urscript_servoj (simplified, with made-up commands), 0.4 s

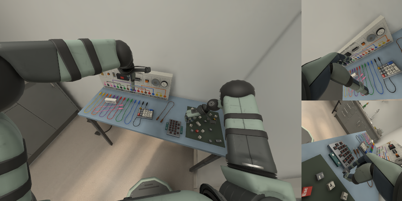R joints 110 19 -34 81 -69 -20 -72, 474 -321 69, 1 0 -100, 28 96 1, 5, tips 13 26 104, 13 51 106, 5 37 58, -9 35 51. L joints 147 -1 43 85 44 -24 -3, 571 26 360, 0 0 -100, -100 0 0, 81, tips 13 10 103, 18 -89 104, 3 -89 105, -11 -90 102. Torso joints 772. Base. Camera 134 -12 685, 67 -9 -73, -13 -99 0
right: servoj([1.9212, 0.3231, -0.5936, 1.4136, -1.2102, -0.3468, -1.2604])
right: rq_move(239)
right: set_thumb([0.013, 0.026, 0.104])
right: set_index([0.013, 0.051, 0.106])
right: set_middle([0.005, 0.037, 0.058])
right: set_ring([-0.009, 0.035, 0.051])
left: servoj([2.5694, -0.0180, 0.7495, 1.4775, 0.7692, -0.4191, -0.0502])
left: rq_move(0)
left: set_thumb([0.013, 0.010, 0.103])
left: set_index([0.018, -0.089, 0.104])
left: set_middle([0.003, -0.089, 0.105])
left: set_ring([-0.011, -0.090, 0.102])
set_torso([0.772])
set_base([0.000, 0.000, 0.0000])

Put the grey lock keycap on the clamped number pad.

right: servoj([1.7973, 0.2844, -0.2650, 1.0394, -1.2063, -0.9544, -1.5303])
right: rq_move(255)
right: set_thumb([0.014, 0.032, 0.103])
right: set_index([0.014, 0.047, 0.104])
left: servoj([2.5721, -0.0178, 0.7502, 1.4770, 0.7703, -0.4218, -0.0509])
set_torso([0.771])
set_base([0.000, 0.000, -0.0001])
